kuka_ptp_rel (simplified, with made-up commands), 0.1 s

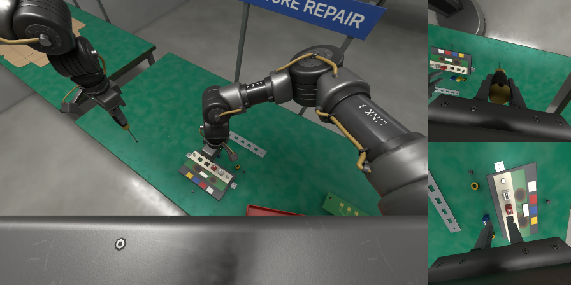R joints 80 -2 -113 92 -67 -11 129, 427 -6 880, 1 0 -100, -81 59 0, 30. L joints 112 42 -120 117 -70 9 125, 471 301 1074, -1 0 -100, 60 80 0, 32. Torso joints 850. Base. Head 0 60. Camera 117 0 1529, 50 0 -87, 0 -100 0

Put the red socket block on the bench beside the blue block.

R: PTP_REL {A1 -1.35, A2 -0.34, A3 -0.68, A4 -0.73, A5 0.63, A6 -1.08, A7 -0.34}
L: PTP_REL {A1 -0.25, A2 -0.13, A3 -0.05, A4 -0.16, A5 0.11, A6 -0.17, A7 -0.03}
L: GRIP(0.0)
SET_torso({t1 1.7})
